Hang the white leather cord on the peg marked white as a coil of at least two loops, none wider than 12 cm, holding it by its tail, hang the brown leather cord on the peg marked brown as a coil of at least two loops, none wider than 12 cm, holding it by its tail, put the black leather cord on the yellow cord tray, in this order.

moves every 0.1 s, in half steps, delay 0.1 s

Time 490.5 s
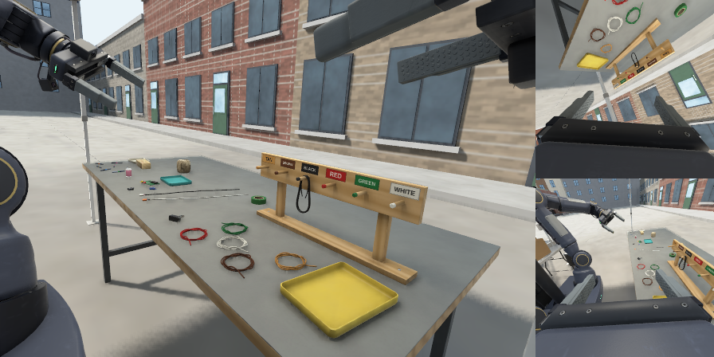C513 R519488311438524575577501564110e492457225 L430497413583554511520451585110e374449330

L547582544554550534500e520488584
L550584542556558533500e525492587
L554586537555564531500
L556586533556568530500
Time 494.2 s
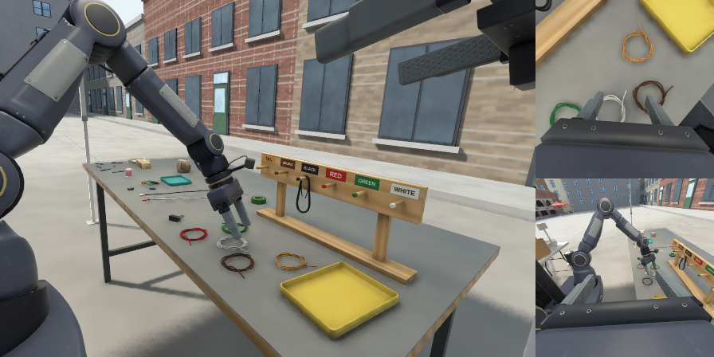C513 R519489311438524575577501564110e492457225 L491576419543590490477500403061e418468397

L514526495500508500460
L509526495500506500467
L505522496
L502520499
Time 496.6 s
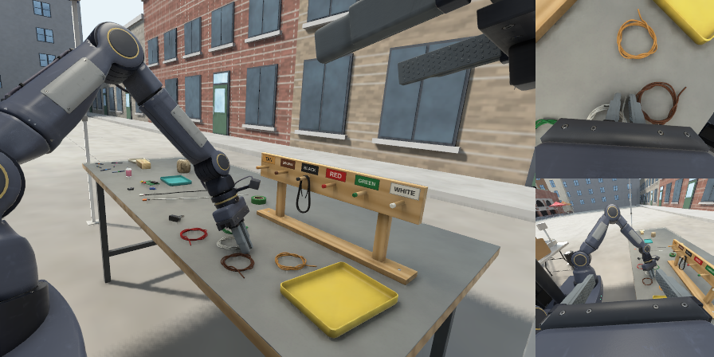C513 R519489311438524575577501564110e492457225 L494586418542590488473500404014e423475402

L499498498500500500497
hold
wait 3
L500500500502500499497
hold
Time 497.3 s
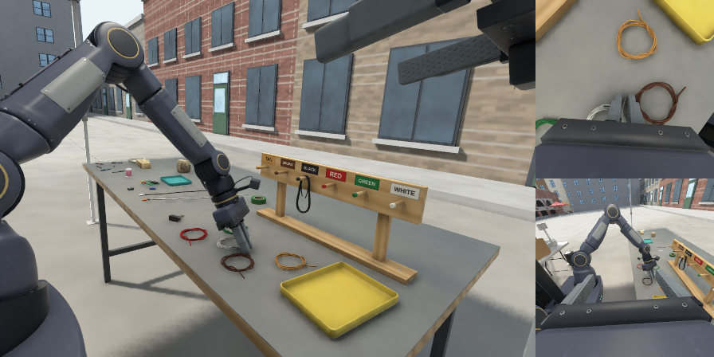C513 R519489311438524575577501564110e492457225 L494586418543590488473500404006e423475402

L497500500500500500497
hold
hold
L497496500
L497486502
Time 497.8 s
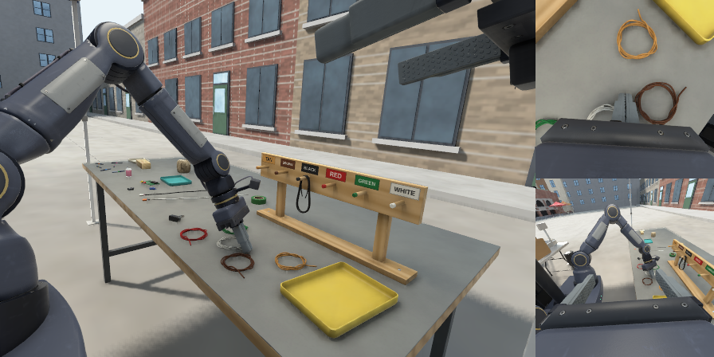C513 R519489311438524575577501564110e492457225 L494586418543590488473500404001e423475402

L494472505
L490452510
L488436514
L486418518
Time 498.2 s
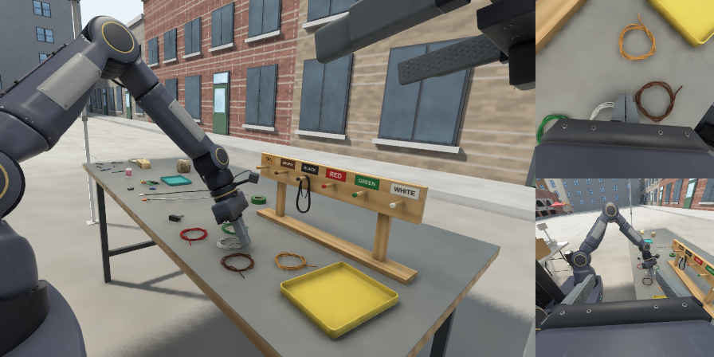C513 R519489311438524575577501564110e492457225 L493579420543590488473500404001e419470399

L485408517
L485398517
L487394515
L489400511
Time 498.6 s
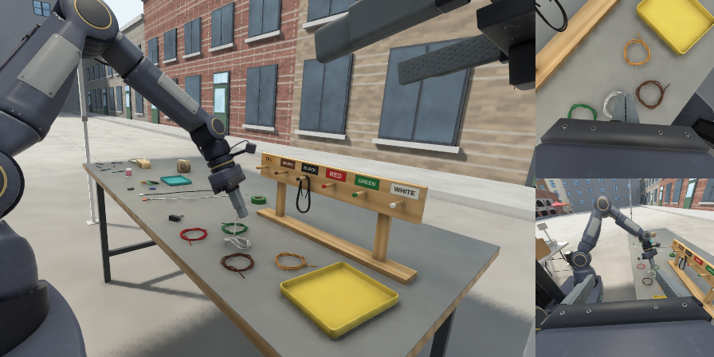C513 R519489311438524575577501564110e492457225 L490559424543590488473500404001e412462391

L490404510
L492416509
L494434505
L497452502
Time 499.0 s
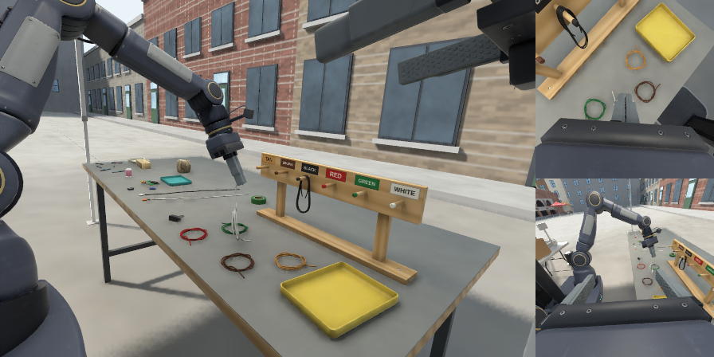C513 R519489311438524575577501564110e492457225 L488541426543590488473500404001e408457386

L496468501
L497486500
hold
hold
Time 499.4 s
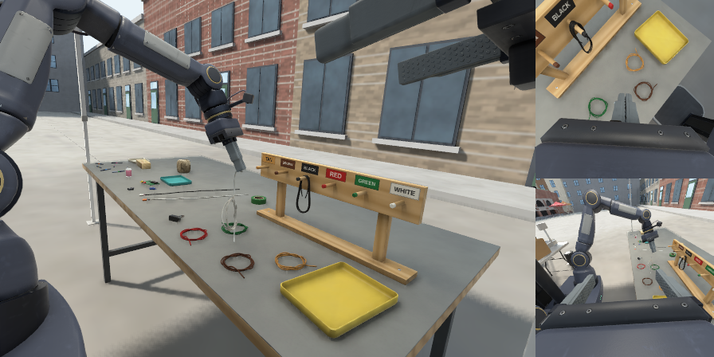C513 R519489311438524575577501564110e492457225 L488535426542590488473500404001e407457385

hold
hold
hold
hold
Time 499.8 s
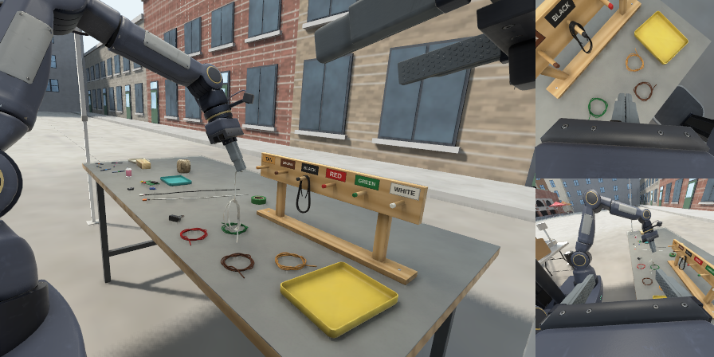C513 R519489311438524575577501564110e492457225 L488535426543590488473500404001e407457385

L499498498
L506496495
L514492492500496497500
L526490485501492494500
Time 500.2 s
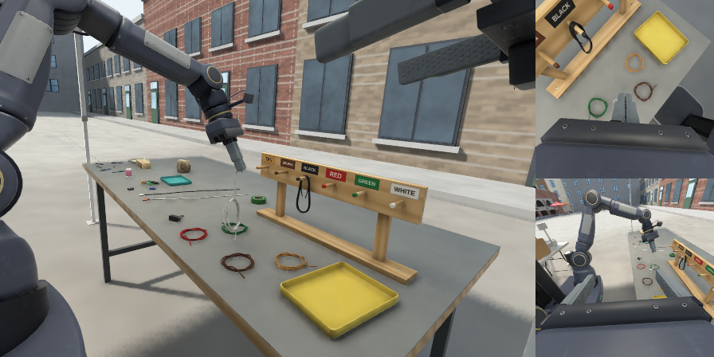C513 R519489311438524575577501564110e492457225 L489535426543590488473500404001e407456385

L536486477501490494500
L548482470501486494500
L560476463501482492500
L571474457501478489500
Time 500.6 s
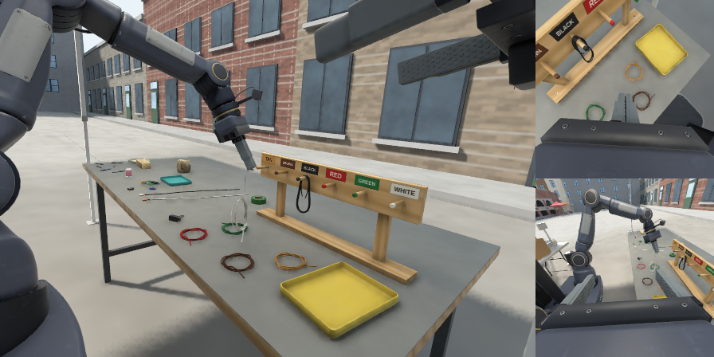C513 R519489311438524575577501564110e492457225 L498532421547588492482501402001e409455382

L578470454500476487500
L583470453500476487500
L586468451502476486500
L586468451503474488500
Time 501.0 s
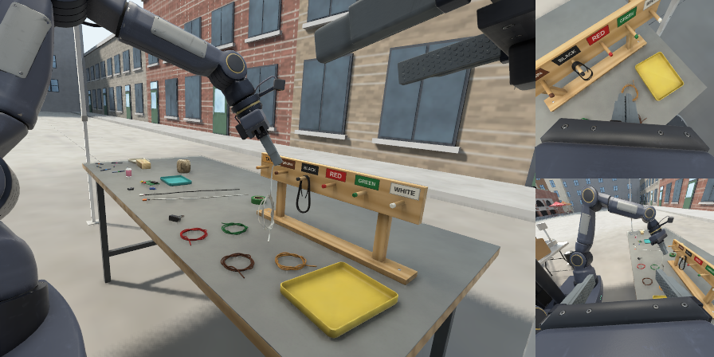C513 R519489311438524575577501564110e492457225 L515526411555583502499503400001e415454378

L583468450500474487500
L583470450500474487500
L584468452502474486500
L583468450502476486500
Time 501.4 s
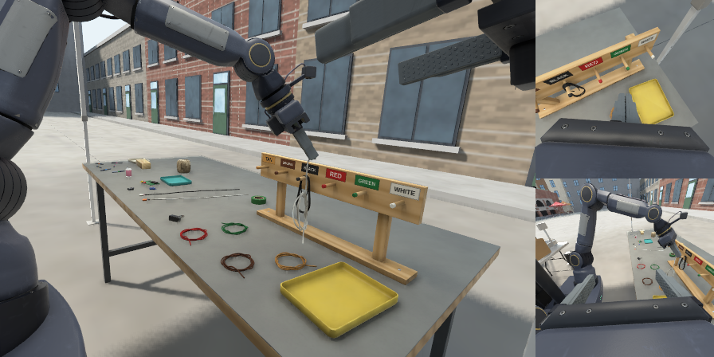C513 R519489311438524575577501564110e492457225 L533520401561578513518503402001e426453371

L580468453500476487500
L574472458501478489500
L563474464501480489500
L549478469501484492500
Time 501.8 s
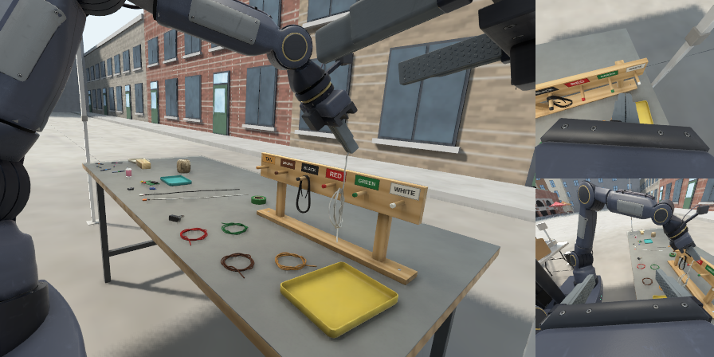C513 R519489311438524575577501564110e492457225 L550514392564573524534501406001e438454360

L540482476502486493500
L526488485501490494500
L517492489499494496500
L505496496
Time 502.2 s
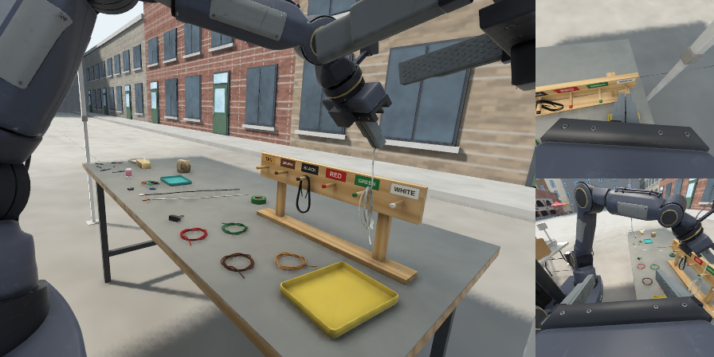C513 R520489310438524575577501564110e492457225 L558511387565570530543500409000e444456354

hold
L497498500
hold
hold
